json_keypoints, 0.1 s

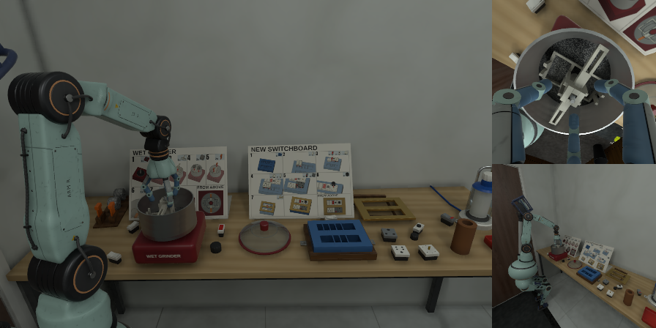R 353 -44 206, 0 3 -100, 20 -98 -3, 73, tips 0 -46 146, 38 22 146, -37 21 146. Base. Camera -480 -523 724, 89 21 -41, 20 -98 -5
{"arm": {"points": [353.7, -47.8, 326.1, 344.2, 1.3, 207.6, 362.4, -89.4, 204.8], "thumb": [0.0, -46.2, 146.0], "index": [37.7, 21.7, 146.4], "middle": [-37.3, 21.4, 146.2]}, "base": [0.0, 0.0, 0.000]}

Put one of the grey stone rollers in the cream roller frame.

{"arm": {"points": [354.6, -45.7, 360.2, 344.5, 6.3, 241.7, 363.8, -90.3, 238.7], "thumb": [0.0, -48.0, 145.9], "index": [41.3, 23.4, 146.3], "middle": [-40.4, 23.4, 146.2]}}
